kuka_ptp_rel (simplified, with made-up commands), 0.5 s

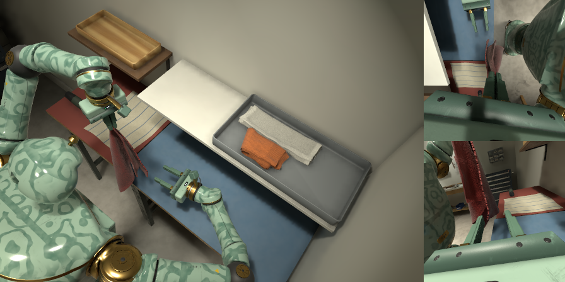R joints 82 58 -95 112 -21 48 -121, 421 -71 932, -12 99 -9, 99 13 0, 46. L joints 145 17 -81 93 -97 136 -68, 361 40 1211, -1 1 -100, -97 23 1, 3. Torso joints 233. Base. Camera 96 -479 1960, 45 29 -84, 60 -80 5

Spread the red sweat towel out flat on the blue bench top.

L: GRIP(0.0)
